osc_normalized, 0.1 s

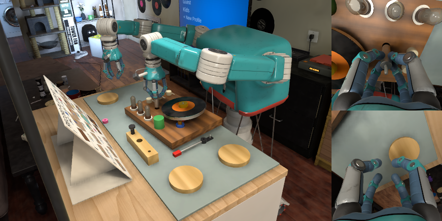R 572 -165 138, 0 0 -100, 32 -95 0, 30, tips 0 -21 123, 21 0 123, 0 22 123, -22 0 123. L 462 51 105, 0 0 -100, 91 -42 0, 13, tips 0 12 123, 13 0 122, 0 -14 123, -13 0 123. Base. Camera 789 979 584, -32 -81 -49, -92 40 -6

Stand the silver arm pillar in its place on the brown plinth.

[0.000, 0.000, 0.000, 0.000, 0.000, 0.000, 0.52, 0.000, 0.000, 0.000, 0.000, 0.000, 0.000, 0.000, 0.000, 0.000, 0.000, 0.000, 0.000, 0.003, 0.000, -0.013, 0.000, 0.000, 0.000, 1.00, 0.000, 0.000, 0.000, 0.000, 0.000, 0.000, 0.000, 0.000, 0.000, 0.000, 0.000, 0.000, 0.000, 0.000, 0.000]
